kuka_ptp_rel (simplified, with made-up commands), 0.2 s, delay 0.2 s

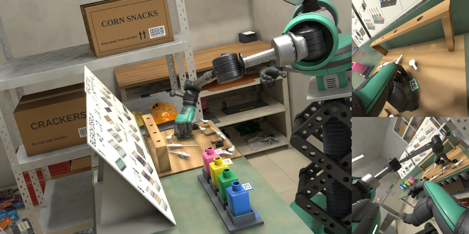R joints -27 12 -2 139 95 -79 15, 197 -6 183, -59 80 -1, 81 59 -1, 51, tips 15 14 124, 24 80 126, 6 80 125, -10 40 66, -21 39 60. L joints 89 22 -109 70 62 -91 131, 579 195 5, -1 0 -100, -23 -97 0, 20, tips 16 -21 107, 17 -70 108, 6 -43 74, -10 -40 66, -22 -39 60. Torso joints 253. Base. Camera -63 1716 707, 38 -86 -34, -93 -34 -17

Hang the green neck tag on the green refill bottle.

R: GRIP(51.0)
L: GRIP(4.9)
L: SET_thumb({thumb_x 0.6, thumb_y -2.7, thumb_z -0.3})
L: SET_index({index_x 0.6, index_y 2.9, index_z -0.4})
L: SET_middle({middle_x 0.0, middle_y -0.1, middle_z -1.8})
L: SET_ring({ring_x 0.0, ring_y 0.0, ring_z -1.7})
